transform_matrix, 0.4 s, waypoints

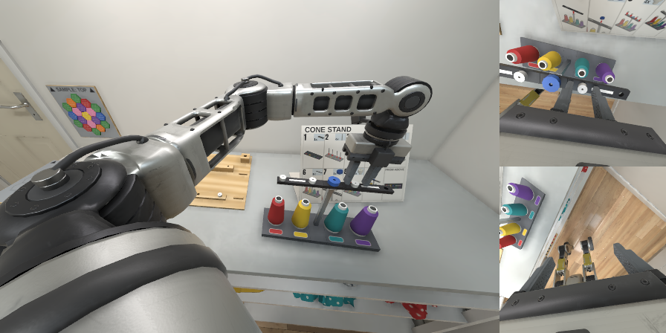R 374 -152 364, 0 0 -100, 0 -100 0, 110. L 519 128 229, 0 0 -100, 66 -75 0, 35. Base. Head 49 38. Camera 96 66 525, 51 60 -62, 76 -65 0
right matrix: 1.000 0.000 0.000 0.374 0.000 -1.000 0.001 -0.152 0.000 -0.001 -1.000 0.364; gripper: 0.110
left matrix: 0.751 0.660 0.000 0.519 0.660 -0.751 0.002 0.128 0.001 -0.001 -1.000 0.229; gripper: 0.035
base: 0.000 0.000 0.000
head: 0.863 0.663

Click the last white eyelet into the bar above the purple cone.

right matrix: 1.000 0.000 -0.001 0.374 0.000 -1.000 0.001 -0.152 -0.001 -0.001 -1.000 0.364
left matrix: 0.752 0.659 -0.001 0.517 0.659 -0.752 0.005 0.133 0.002 -0.004 -1.000 0.251
